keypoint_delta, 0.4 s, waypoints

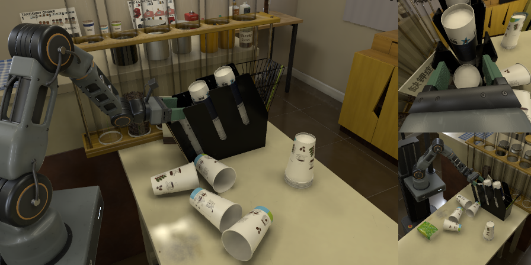R -89 493 927, 90 17 40, 41 1 -91, 69. Base. Camera 1567, -2 54 84, 100 3 0

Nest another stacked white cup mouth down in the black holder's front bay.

R491493496 B500500500
